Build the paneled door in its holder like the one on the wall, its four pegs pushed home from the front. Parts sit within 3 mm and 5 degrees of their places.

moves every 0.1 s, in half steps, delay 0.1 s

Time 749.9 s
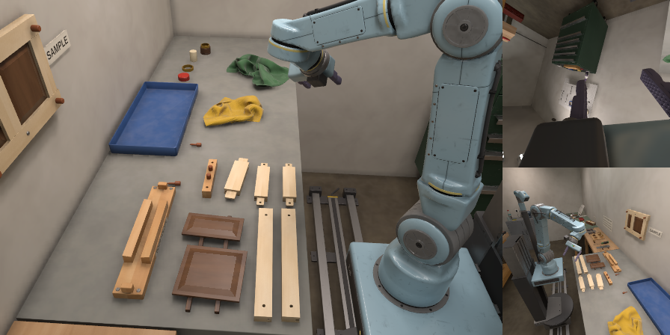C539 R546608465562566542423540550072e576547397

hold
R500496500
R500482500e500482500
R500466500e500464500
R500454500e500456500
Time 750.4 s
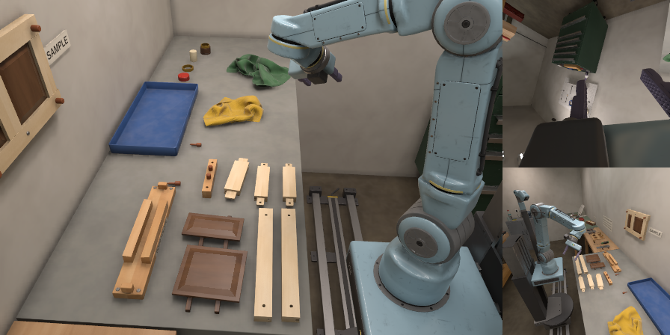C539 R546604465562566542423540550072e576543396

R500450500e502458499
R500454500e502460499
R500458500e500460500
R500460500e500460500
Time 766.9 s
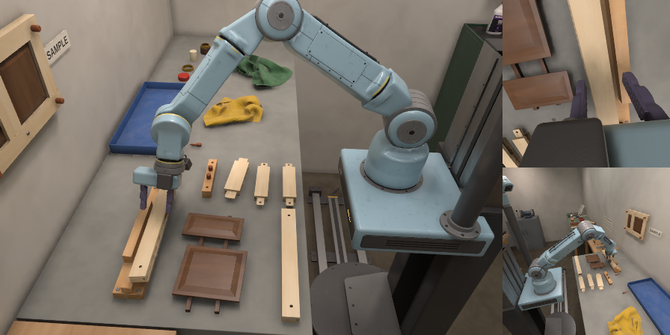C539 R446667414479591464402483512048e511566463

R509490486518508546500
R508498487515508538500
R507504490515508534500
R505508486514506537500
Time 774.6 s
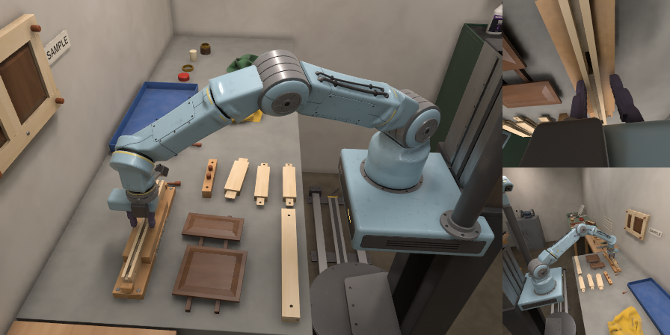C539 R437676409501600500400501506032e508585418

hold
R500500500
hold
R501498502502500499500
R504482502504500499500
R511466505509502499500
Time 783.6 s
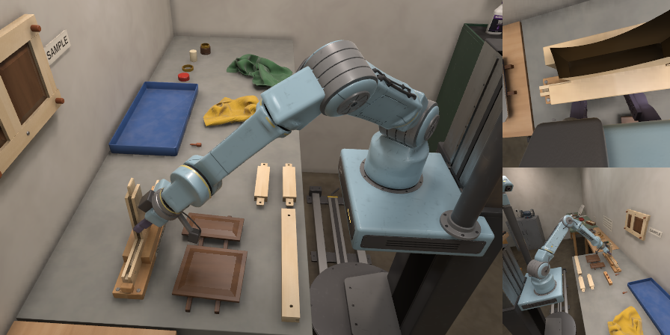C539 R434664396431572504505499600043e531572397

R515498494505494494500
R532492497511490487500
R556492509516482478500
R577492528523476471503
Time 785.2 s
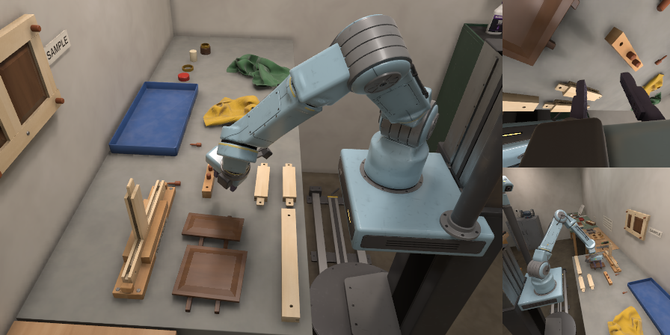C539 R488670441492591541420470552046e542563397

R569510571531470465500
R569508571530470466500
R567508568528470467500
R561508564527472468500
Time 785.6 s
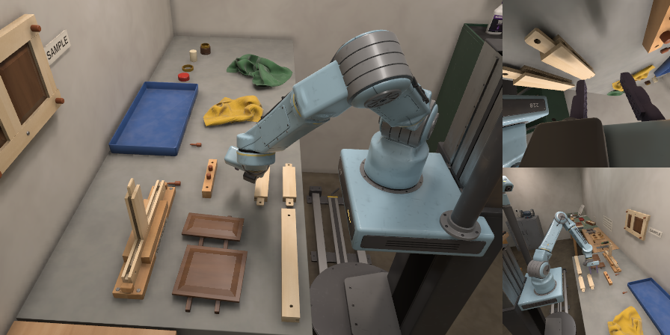C539 R503672456503580560405484526046e542568392

R549508551523476474500
R537510540519480479500
R519516523514486485500
R503520508510492490500
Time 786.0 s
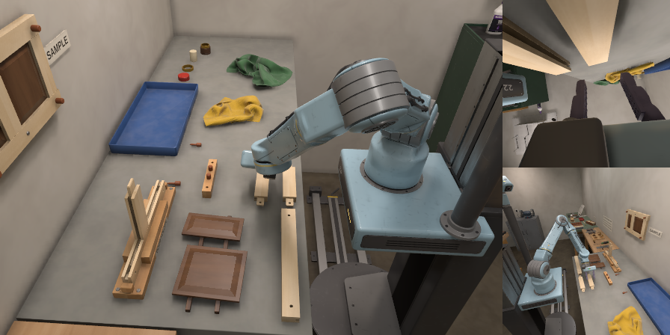C539 R510674465505570571401498510046e540576386

R498514501505496494500
hold
R500500500
hold
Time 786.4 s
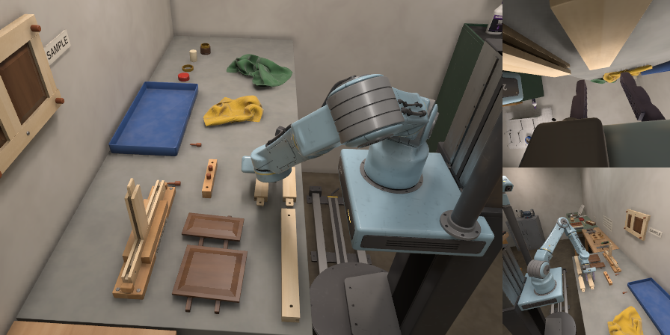C539 R510676465506568573400500508046e540579384

R500502500
R498512501
R497524500
R496532498
R499534498
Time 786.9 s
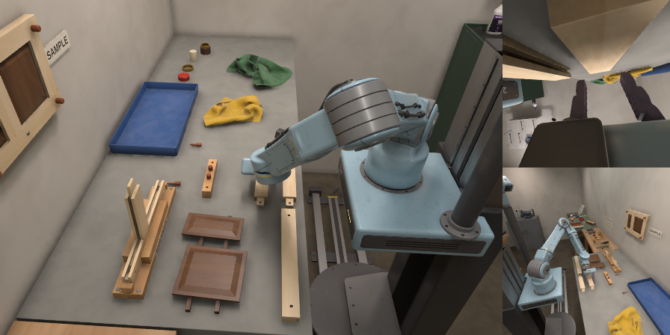C539 R510679465506568573400500508046e537583384

R497524500
R496514501
hold
hold
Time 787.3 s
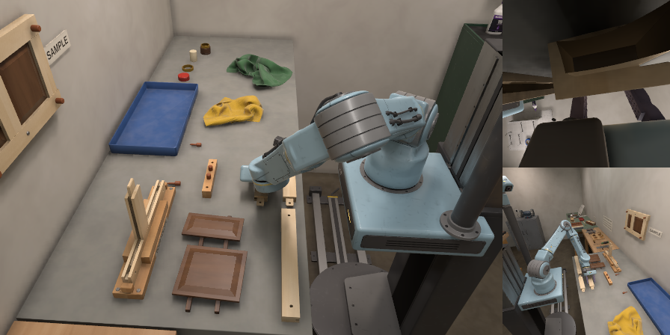C539 R509684465506568573400500508046e535586383

R499500498498500501460
R499500498498500501460
R500500500500500500460
R500500500500500500464
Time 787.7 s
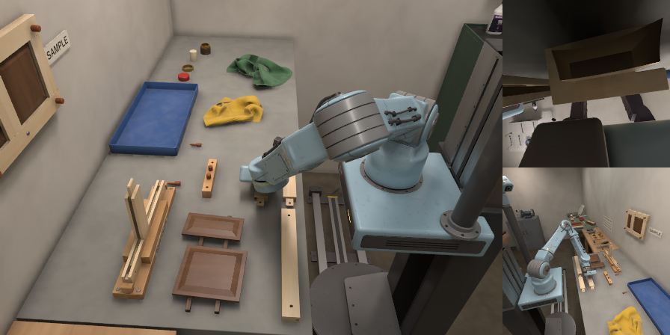C539 R509684465506569572400500508036e535586384

hold
hold
hold
hold
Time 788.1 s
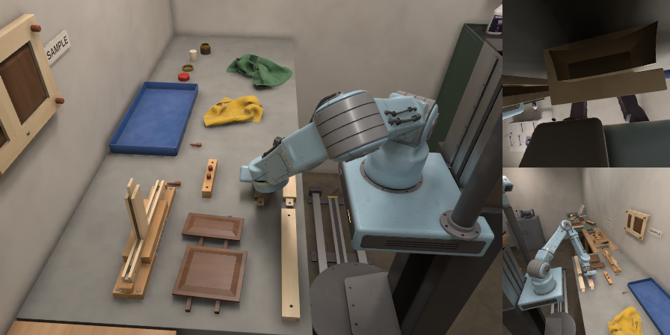C539 R509684465506569572400500508035e535586384

R502482499496506505500e508480504
R500464493491512511500
R488462467484518519500
R475466439479522525500
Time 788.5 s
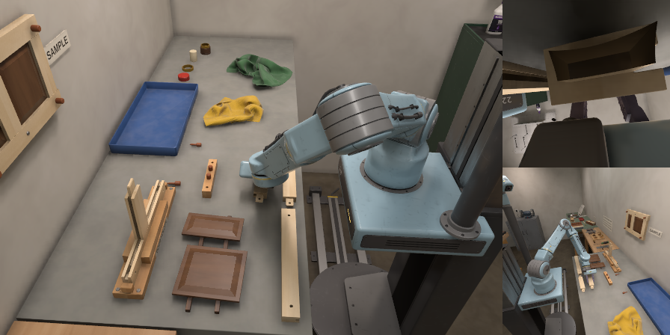C539 R509679464506572569401494514035e538577387

R467470417476526528500
R465474407474526529500
R460476401472528530500
R458476402472528530500e536468506
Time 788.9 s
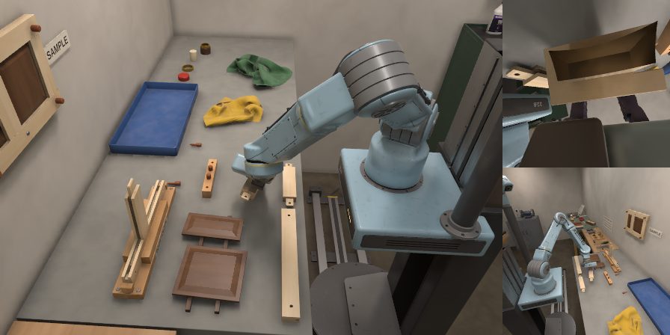C539 R502673445501585553409478535035e546565391

R452476404472528530500
R448476404473528532500
R441476409473528532500
R437478413473528532500
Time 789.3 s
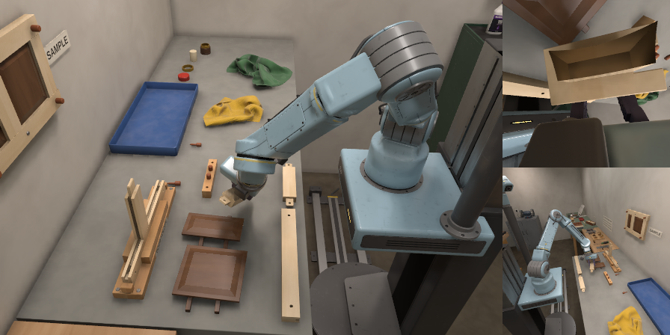C539 R491668424489593536425468559035e552561391

R431478419472528530500
R428478421472528530500
R422478426473528532500
R417478427473528532500e494524482
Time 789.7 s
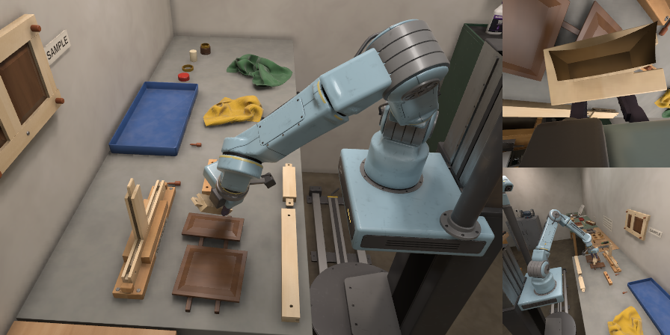C539 R476663406474594521448468579035e552563389

R415478431473528532500e490530480
R415478431473528532500e488534477
R415478433473526532500e487538475
R415478433473526532500e486544473
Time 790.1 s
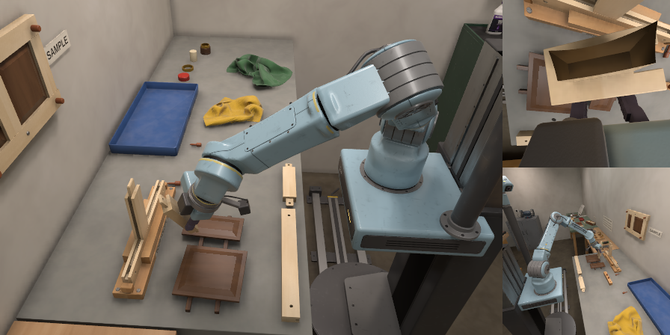C539 R458658390456589510473477594035e550570384

R418478438475526530500
R422478440477526529500
R432484448479522525500
R446490460484518522500
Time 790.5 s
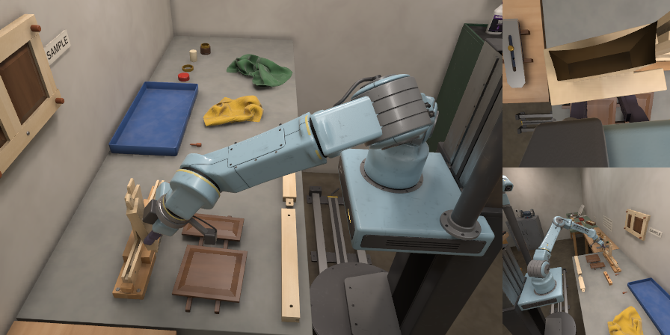C539 R441654377439579504495491600035e547582378

R465502479489512515500
R483514493493508510500
R493512500495504506500
hold
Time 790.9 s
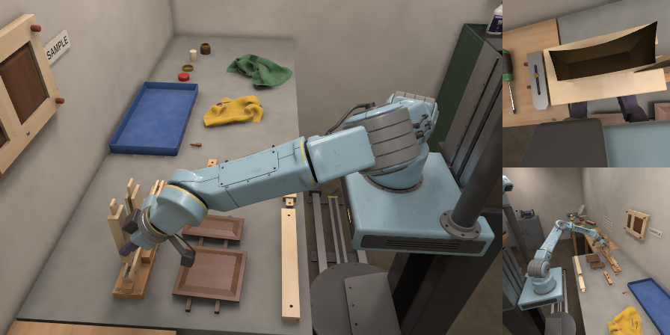C539 R434655372432573503505500600035e545587376

hold
hold
R498510501503500500500
R498520501
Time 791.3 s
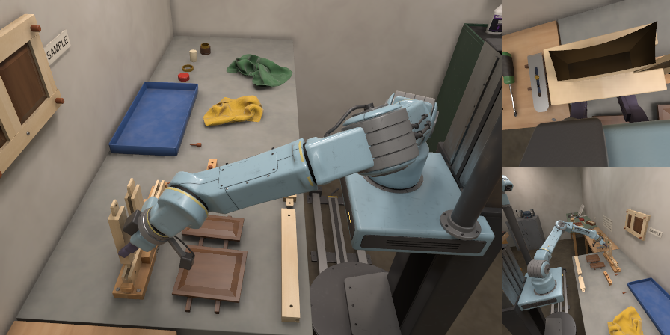C539 R434655372431573503505500600035e545587376

R494520499
R490512500
R493512500
R496514501
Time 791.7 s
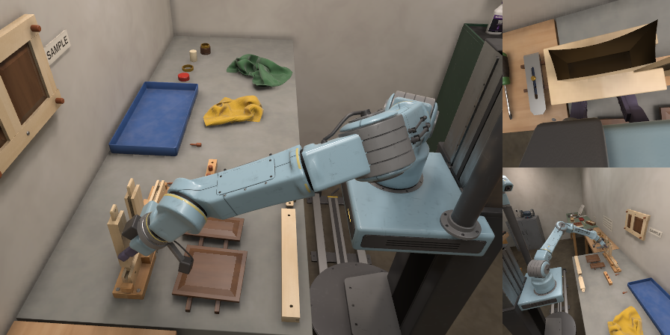C539 R433658372431572504505499600035e544590376

R501510502
R500514500
R502520499
R502522499
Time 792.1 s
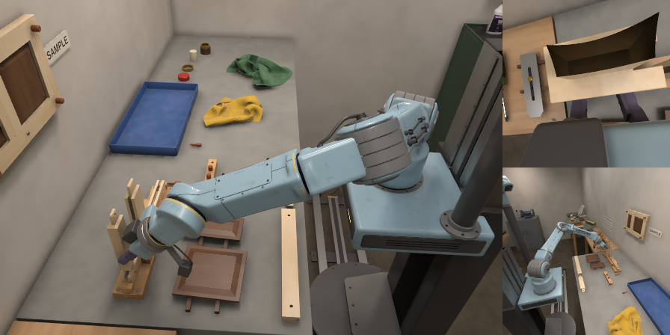C539 R432662373431572504505499600035e543592376

R500514500
hold
hold
R502502499502500499513
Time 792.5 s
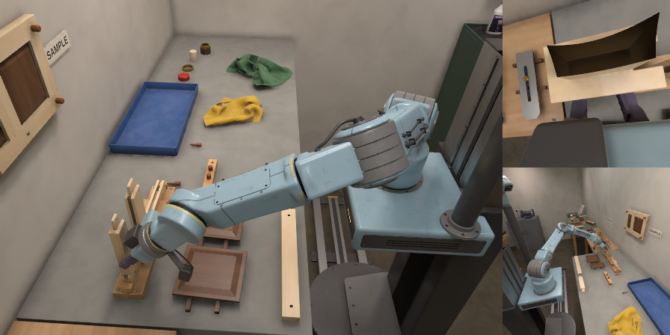C539 R433664373431572504505499600035e542593375

R503502498500502497500
R518494494494506495500
R538488497487512489500
R558490519480520482500e526456506
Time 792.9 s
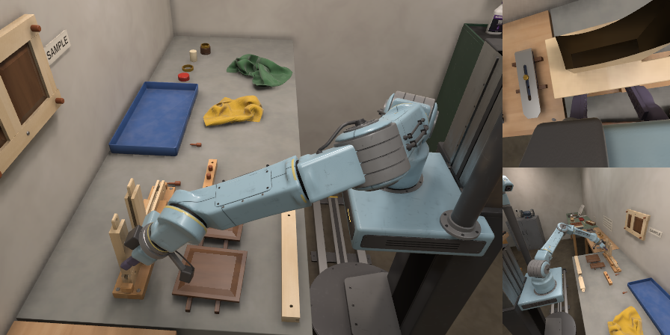C539 R435664372433574504508502600048e545591375

R572500544472526476500e519434523
R575508566467530472500e503420542
R578512580466530470500e492416557
R579514581468530469497e485420568
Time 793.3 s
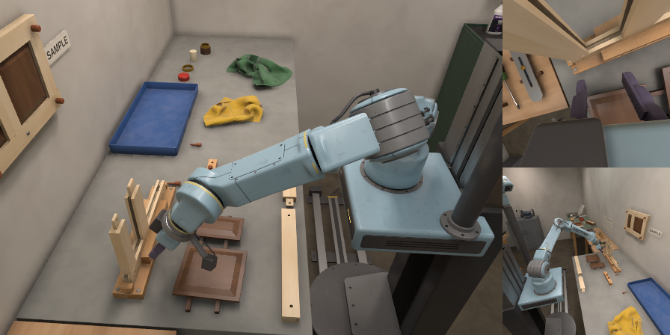C539 R450664382448585499529519594048e547575383

R582516582467532467497e480426574
R580514583465532469500e476434576
R580514583465530469500
R579512581467530467500
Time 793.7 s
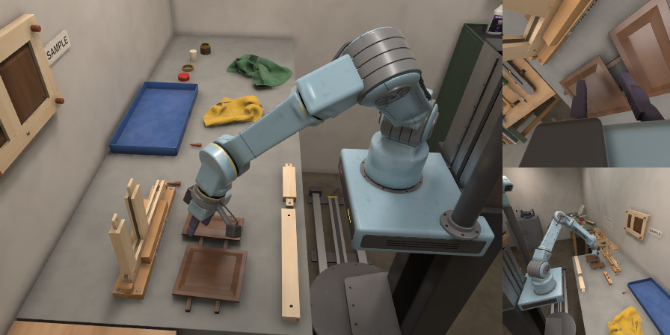C539 R467667400467593486555531577045e542560399

R579512581467532467500
R579512581465532469500
R579510581466532470500
R578510580466530470500
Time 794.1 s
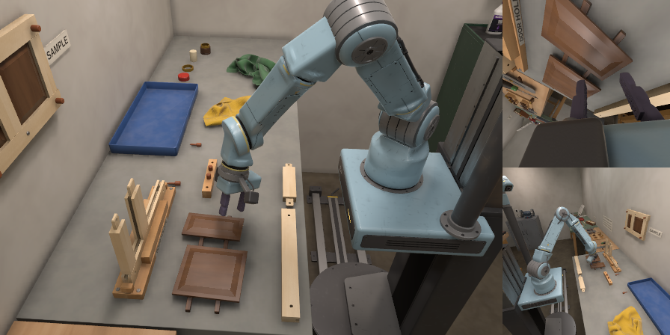C539 R484669417483593468578533553045e535553416

R578510580465530469500e454498580
R576510581467532467500
R575508579468530469500
R572508579466530470500
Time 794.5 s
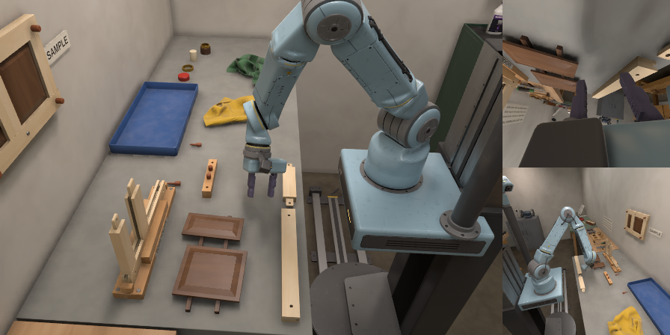C539 R501671434493586449594523525045e525554434

R568508577467530472500
R559508564472524476500
R548508549478520479500
R528516529484514485500
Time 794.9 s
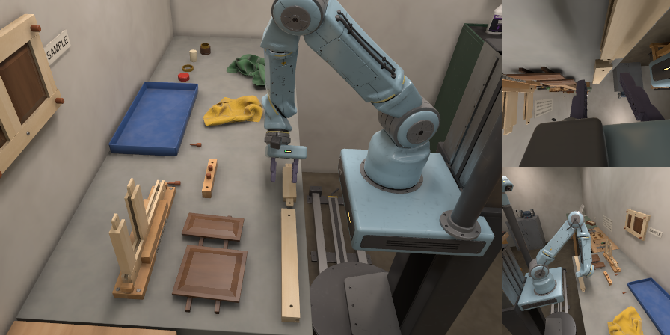C539 R514672449496573432600507502045e516560455

R513522511489510488500
R501516502
R500506500499502498500
hold
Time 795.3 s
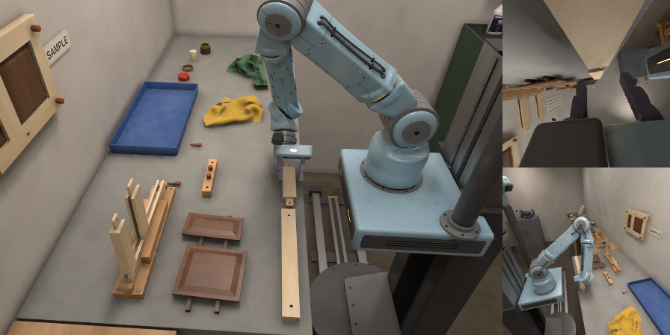C539 R517676452497568427600500495045e512564460

hold
R500514503
R498526504
R498534504
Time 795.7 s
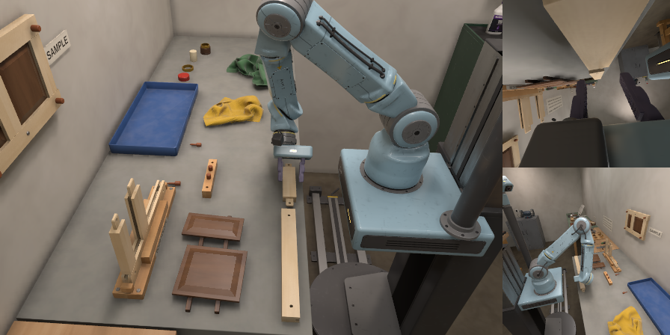C539 R517677452496568427600500495045e511565460

R501534502500500503500
R503526500
R504514499
hold
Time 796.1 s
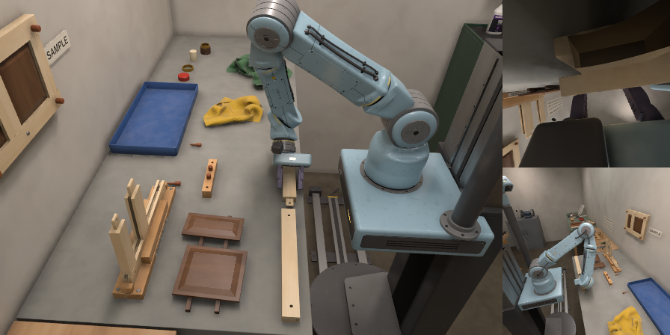C539 R517684452496568427600501495045e506573463

hold
R500500500502500499460
R500500500502500499460
R500500500500500500460
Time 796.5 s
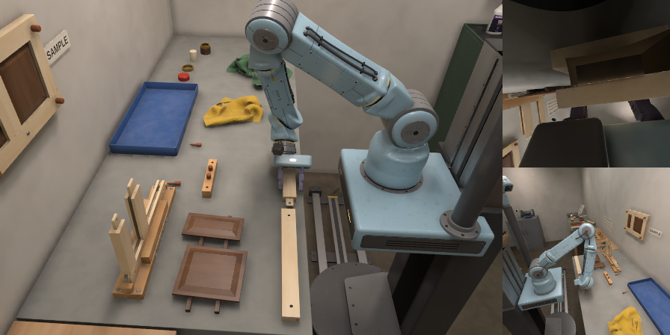C539 R518684452496569427600501495042e506573462

R500500500500500500462
hold
R500500500
hold
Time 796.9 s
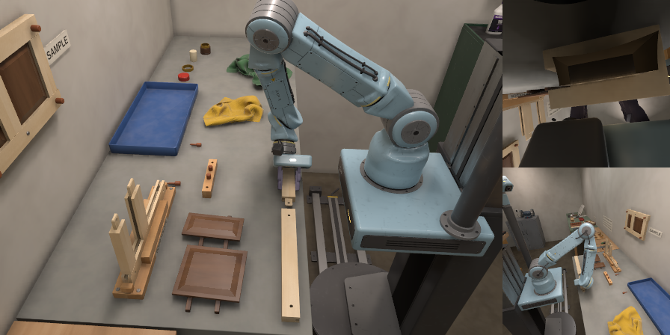C539 R518684452496569427600501495035e506573462

hold
R501486502506494505500
R498472501516488508500
R483466497529480509500e543442419
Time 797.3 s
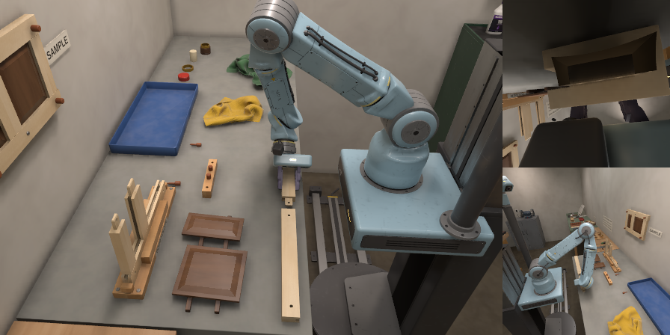C539 R518682453496571430600503498035e509568459

R464468494537474507500e552442395
R444472491543468508500e557452387
R434476491545464507500e553470390
R427478488545462504500
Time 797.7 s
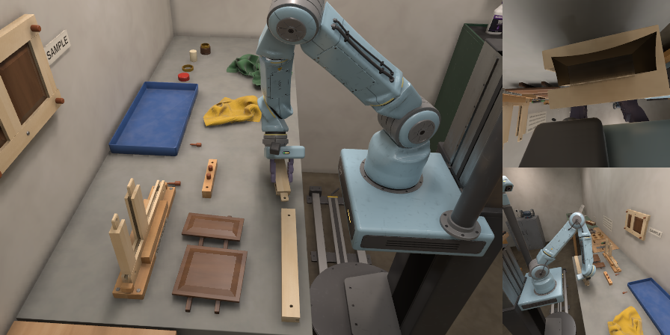C539 R509676451504588452598507521035e520558436

R425478488545462504500
R423478489542460507500
R419476487539456509500
R416474487535452514500
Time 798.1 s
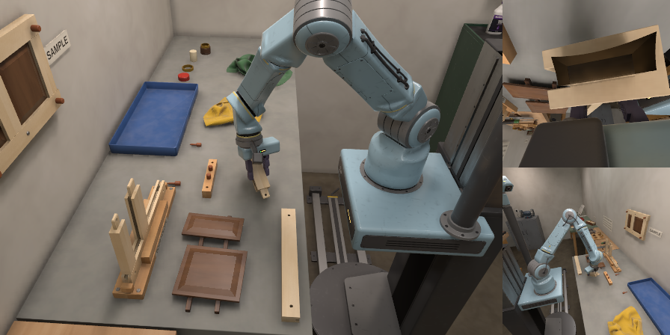C539 R492671449510598484587499550035e528559418

R416474487529452519500e517516448
R412472485523452525500
R412472480520452530500
R413474482515456534500
